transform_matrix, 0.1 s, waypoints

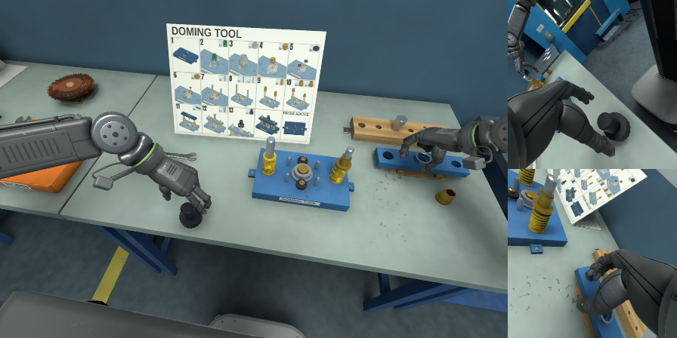R 544 -309 97, 0 0 -100, 79 61 0, 41, tips 13 12 105, 20 66 106, 5 66 106, -8 33 55, -18 33 50. L 355 202 79, 0 0 -100, 13 99 0, 78, tips 12 6 105, 20 -84 106, 6 -84 106, -8 -34 55, -18 -33 50. Base. Head 9 53. Camera 126 12 547, 59 10 -80, 16 -99 0
right matrix: -0.615 0.789 0.003 0.544 0.789 0.615 0.003 -0.309 0.001 0.004 -1.000 0.097; gripper: 0.041; thumb: 0.013 0.012 0.105; index: 0.020 0.066 0.106; middle: 0.005 0.066 0.106; ring: -0.008 0.033 0.055; little: -0.018 0.033 0.050
left matrix: -0.991 0.135 0.002 0.355 0.135 0.991 0.004 0.202 -0.002 0.004 -1.000 0.079; gripper: 0.078; thumb: 0.012 0.006 0.105; index: 0.020 -0.084 0.106; middle: 0.006 -0.084 0.106; ring: -0.008 -0.034 0.055; little: -0.018 -0.033 0.050
base: 0.000 0.000 0.000
head: 0.164 0.930

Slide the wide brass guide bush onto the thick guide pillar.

right matrix: -0.614 0.790 0.004 0.523 0.790 0.614 0.000 -0.393 -0.003 0.003 -1.000 0.072; gripper: 0.042; index: 0.020 0.065 0.106; ring: -0.008 0.034 0.055; little: -0.017 0.033 0.050
left matrix: -0.993 0.121 0.000 0.355 0.121 0.993 0.003 0.202 0.000 0.003 -1.000 0.079; gripper: 0.077; thumb: 0.013 0.007 0.105
base: 0.000 0.000 -0.001
head: 0.160 0.929
